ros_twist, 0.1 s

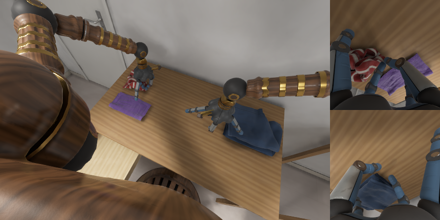R 501 -55 914, 0 0 -100, 100 0 0, 36, tips 0 -28 179, 146 0 158, 0 28 179, -144 0 159. L 614 437 831, -7 0 -100, 0 -100 0, 0, tips 0 9 180, 116 0 177, -1 -10 180, -115 0 177. Base. Head 26 59. Camera 98 32 1595, 46 22 -86, 43 -90 0

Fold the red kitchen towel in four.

right_twist: {linear: {x: 0.000, y: 0.000, z: 0.000}, angular: {x: 0.00, y: 0.00, z: 0.00}}
right_gripper: {position: 0.036}
right_thumb: {thumb_x: 0.000, thumb_y: 0.000, thumb_z: 0.000}
right_index: {index_x: 0.000, index_y: 0.000, index_z: 0.000}
right_middle: {middle_x: 0.000, middle_y: 0.000, middle_z: 0.000}
right_ring: {ring_x: 0.000, ring_y: 0.000, ring_z: 0.000}
left_twist: {linear: {x: 0.001, y: -0.003, z: 0.011}, angular: {x: 0.00, y: 0.00, z: 0.00}}
left_gripper: {position: 0.000}
left_thumb: {thumb_x: 0.000, thumb_y: 0.000, thumb_z: 0.000}
left_index: {index_x: 0.000, index_y: 0.000, index_z: 0.000}
left_middle: {middle_x: 0.000, middle_y: 0.000, middle_z: 0.000}
left_ring: {ring_x: 0.000, ring_y: 0.000, ring_z: 0.000}
cmd_vel: {linear: {x: 0.000, y: 0.000}, angular: {z: 0.00}}
head: {pan: 0.00, tilt: 0.00}
